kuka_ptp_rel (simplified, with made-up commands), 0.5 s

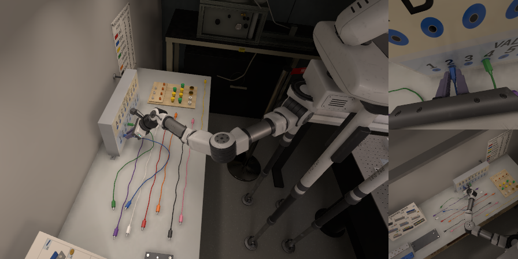R joints -40 84 104 82 136 48 -66, 968 -4 869, 71 2 -71, 2 -100 -1, 15. Torso joints 689. Base. Camera 646 717 1760, 0 -67 -74, -99 -9 9

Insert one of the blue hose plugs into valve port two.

PTP_REL {A1 0.53, A2 0.78, A3 0.83, A4 -0.68, A5 -0.76, A6 -0.77, A7 -0.37}
GRIP(0.0)
